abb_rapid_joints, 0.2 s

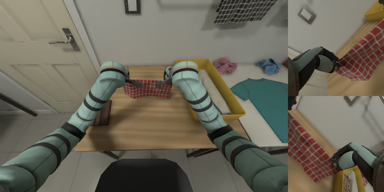R joints 43 20 -22 121 53 -128 83, 519 -113 170, 19 1 -98, 98 2 19, 0, tips 14 37 102, 18 47 105, 4 47 104. L joints 46 17 -26 118 50 -131 88, 520 87 167, 19 0 -98, -98 -1 -19, 0, tips 12 -41 101, 19 -47 104, 4 -48 104. Torso joints 235. Base. Head 0 46. Camera 143 0 551, 59 0 -81, 0 -100 0
T_ROB_R: MoveAbsJ [43.2,19.9,-22.1,120.5,52.7,-128.1,83.3], vmax, fine, tool0;
T_ROB_R: g_MoveTo 0.0;
T_ROB_R: Set_thumb [14.0,36.8,102.0];
T_ROB_R: Set_index [18.1,47.5,104.9];
T_ROB_R: Set_middle [4.0,46.7,104.2];
T_ROB_L: MoveAbsJ [45.6,16.7,-25.8,117.5,50.4,-130.8,88.2], vmax, fine, tool0;
T_ROB_L: g_MoveTo 0.0;
T_ROB_L: Set_thumb [11.9,-41.3,101.3];
T_ROB_L: Set_index [18.9,-47.4,104.4];
T_ROB_L: Set_middle [3.6,-48.1,104.4];
Set_torso [235.3];
Set_base [0.0,0.0,0.0];
Set_head [-0.1,45.8];

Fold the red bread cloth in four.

T_ROB_R: MoveAbsJ [44.0,20.4,-22.1,118.8,52.1,-126.1,82.3], vmax, fine, tool0;
T_ROB_R: Set_thumb [16.9,62.7,87.0];
T_ROB_R: Set_index [16.1,26.3,93.8];
T_ROB_R: Set_middle [4.1,37.1,99.2];
T_ROB_L: MoveAbsJ [46.4,17.1,-26.0,115.9,49.9,-128.9,87.4], vmax, fine, tool0;
T_ROB_L: Set_thumb [16.8,-64.3,87.1];
T_ROB_L: Set_index [16.3,-28.9,95.0];
T_ROB_L: Set_middle [3.9,-38.8,99.6];
Set_base [0.2,0.0,0.0];
